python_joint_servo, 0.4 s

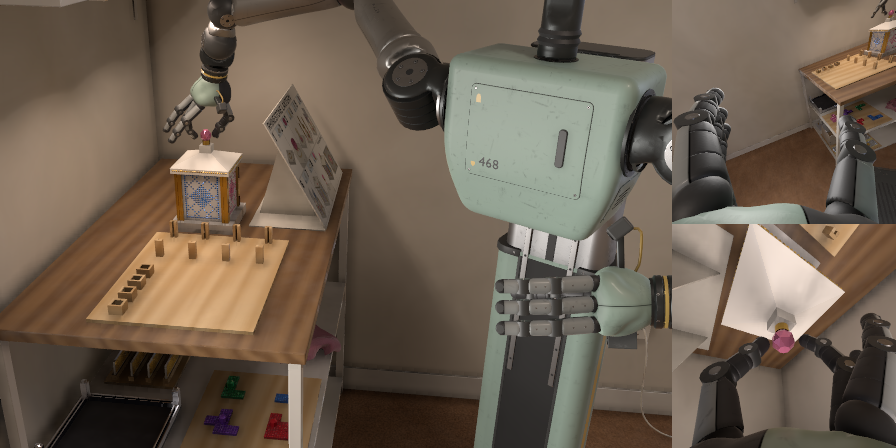R joints 49 135 -74 91 -65 11 79, 63 -822 1050, -5 -31 -95, 92 -37 7, 34, tips 0 -26 144, 23 88 140, 0 25 146, -23 87 140. L joints -4 56 15 134 -49 21 136, 441 143 1118, 34 -92 -17, -90 -27 -35, 126, tips 0 76 145, 23 -74 147, 0 -74 147, -23 -74 147. Torso joints 728. Base. Camera 1161 421 1536, -73 -56 -40, -62 79 2
right.servo_j([0.856, 2.357, -1.299, 1.587, -1.136, 0.190, 1.386])
right.gripper.move(0.034)
right.move_thumb(0.000, -0.026, 0.144)
right.move_index(0.023, 0.088, 0.140)
right.move_middle(0.000, 0.025, 0.146)
right.move_ring(-0.023, 0.087, 0.140)
left.servo_j([-0.069, 0.980, 0.254, 2.343, -0.860, 0.374, 2.373])
left.gripper.move(0.126)
left.move_thumb(0.000, 0.076, 0.145)
left.move_index(0.023, -0.074, 0.147)
left.move_middle(0.000, -0.074, 0.147)
left.move_ring(-0.023, -0.074, 0.147)
torso.move(0.728)
base.move(0.000, 0.000, 0.000)

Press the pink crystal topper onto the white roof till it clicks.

right.servo_j([0.831, 2.372, -1.254, 1.581, -1.165, 0.215, 1.381])
right.gripper.move(0.052)
right.move_thumb(0.000, -0.037, 0.145)
right.move_index(0.023, 0.101, 0.130)
right.move_middle(0.000, 0.035, 0.146)
right.move_ring(-0.023, 0.100, 0.131)
left.servo_j([-0.070, 0.980, 0.254, 2.343, -0.860, 0.375, 2.372])
